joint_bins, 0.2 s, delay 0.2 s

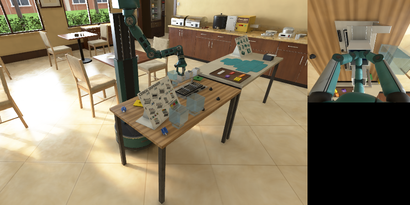R joints -53 25 80 -36 -90 -112, 407 340 945, -1 5 -100, -94 33 3, 0, tips 0 -7 151, 6 3 152, -9 5 152. Torso joints 798. Base. Camera 1655 -775 1613, -73 46 -51, 54 84 -2

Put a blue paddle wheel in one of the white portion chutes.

128 128 129 128 127 128 19 128 129 127 127 128 126 129 128 126 128 128 128 128
